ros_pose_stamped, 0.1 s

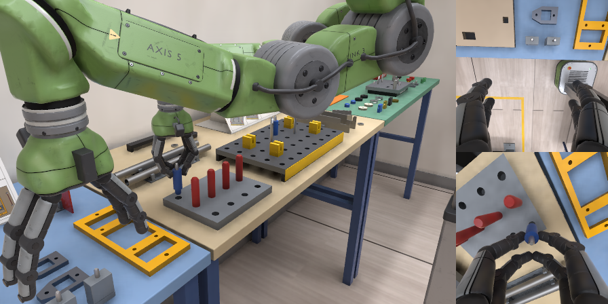R 498 212 951, 0 0 -100, 50 87 0, 17, tips 18 -16 147, 18 16 147, -18 7 143, -18 -6 143. L 255 586 1052, 0 0 -100, 0 -100 0, 126, tips 18 74 147, 18 -74 147, -18 -74 147, -18 74 147. Base. Camera -111 759 1322, 58 -72 -38, -78 -63 -1
right_pose: {position: {x: 0.4976, y: 0.2116, z: 0.9511}, orientation: {x: 0.257, y: 0.966, z: 0.002, w: 0.002}}
right_gripper: {position: 0.0167}
right_thumb: {thumb_x: 0.0184, thumb_y: -0.0164, thumb_z: 0.1466}
right_index: {index_x: 0.0184, index_y: 0.0163, index_z: 0.1468}
right_middle: {middle_x: -0.0184, middle_y: 0.0068, middle_z: 0.1430}
right_ring: {ring_x: -0.0184, ring_y: -0.0064, ring_z: 0.1430}
left_pose: {position: {x: 0.2551, y: 0.5862, z: 1.0523}, orientation: {x: 1.000, y: 0.000, z: -0.001, w: 0.000}}
left_gripper: {position: 0.1261}
left_thumb: {thumb_x: 0.0184, thumb_y: 0.0740, thumb_z: 0.1466}
left_index: {index_x: 0.0184, index_y: -0.0741, index_z: 0.1465}
left_middle: {middle_x: -0.0184, middle_y: -0.0741, middle_z: 0.1465}
left_ring: {ring_x: -0.0184, ring_y: 0.0741, ring_z: 0.1465}
base: {forward: 0.0000, left: 0.0000, turn_left: 0.000}

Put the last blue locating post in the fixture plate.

right_pose: {position: {x: 0.4940, y: 0.1853, z: 0.9681}, orientation: {x: 0.219, y: 0.976, z: 0.001, w: 0.002}}
right_gripper: {position: 0.0022}
right_thumb: {thumb_x: 0.0184, thumb_y: -0.0069, thumb_z: 0.1432}
right_index: {index_x: 0.0184, index_y: 0.0023, index_z: 0.1416}
right_middle: {middle_x: -0.0184, middle_y: 0.0046, middle_z: 0.1416}
right_ring: {ring_x: -0.0184, ring_y: -0.0033, ring_z: 0.1418}
left_pose: {position: {x: 0.2549, y: 0.5860, z: 1.0524}, orientation: {x: 1.000, y: 0.000, z: 0.000, w: 0.000}}
base: {forward: 0.0000, left: -0.0001, turn_left: 0.000}
